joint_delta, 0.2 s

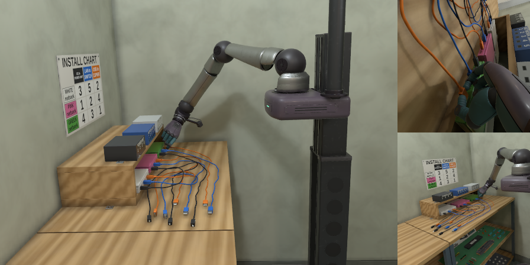R joints 45 81 9 57 -135 -61 3, 594 -260 36, 54 3 -84, -4 100 1, 4, tips 19 34 106, 18 61 108, 7 45 63, -10 43 56, -22 42 51. Torso joints 848. Base. Camera 341 1432 496, 5 -97 -22, -100 -5 -5

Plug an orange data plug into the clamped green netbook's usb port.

R492510499475498490509496t502528480i507472477m500500500r500500500l501500500
